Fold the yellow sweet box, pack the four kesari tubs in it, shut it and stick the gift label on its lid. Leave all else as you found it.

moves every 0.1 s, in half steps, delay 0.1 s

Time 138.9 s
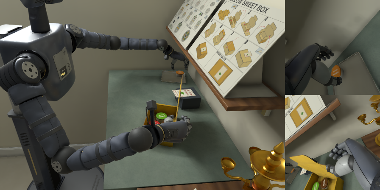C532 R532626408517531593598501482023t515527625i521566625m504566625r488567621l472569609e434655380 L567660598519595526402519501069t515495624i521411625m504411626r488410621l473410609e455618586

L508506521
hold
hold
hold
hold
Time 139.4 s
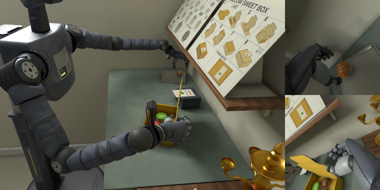C532 R532626407517531593598501482023t515527625i521566625m504566625r488567621l472569609e434655380 L568662604520595526402520500069t515495624i521411625m504411626r488410621l473410609e456618585

L500502500
L500502500
hold
hold
L502520500
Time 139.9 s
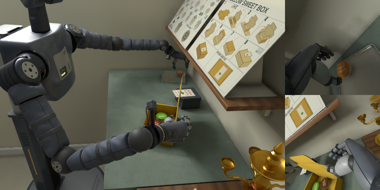C532 R532626408517531593598501482023t515527625i521566625m504566625r488567621l472569609e434655380 L568662604520595526402520500069t515495624i521411625m504411626r488410621l473410609e456618585

L502540500
L500548498
L500544498
L500536500
L500528500
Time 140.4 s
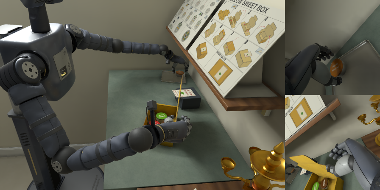C532 R532626408517531593598501482023t515527625i521566625m504566625r488567621l472569609e434655380 L569673604520595526402520500069t515495624i521411625m504411626r488410621l473410609e457622582

L500514500
L500504500
hold
Lt501496500i500504500m500504499r499505500l499503500
Lt501488500i500512500m500512499r499512500l499511500
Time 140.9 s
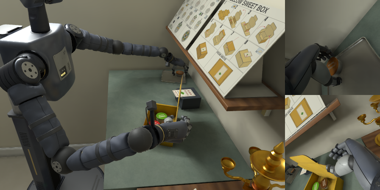C532 R532626407517531594598501482023t515527625i521566625m504566625r488567621l472569609e434655380 L569675604519595526402520500068t514495624i521412625m504412626r488411621l473412609e458623581

Li500512500m500512500r500512500
Lt500494500i500506500m500506500r500505500l500503499
Lt501497500i500499500m500499500r500503500l500500499
Lt501492499i500501499m500500499
L500500500t501491499m500502499
L500490500t501490499i499505499m500506499r500502500l500502500
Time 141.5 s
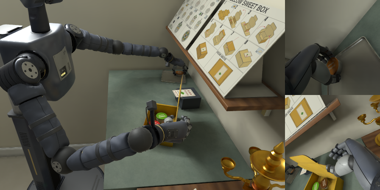C532 R532626408517531594598501482023t515527625i521566625m504566625r488567621l472569609e434655380 L569675604519595526402520500051t515485624i521421625m504419625r487423621l473421609e458623581

L500474500i499506500r500503500l500503500
L500454500m501507499l500503500
L500444500t499491499
L500460500i500504500
hold
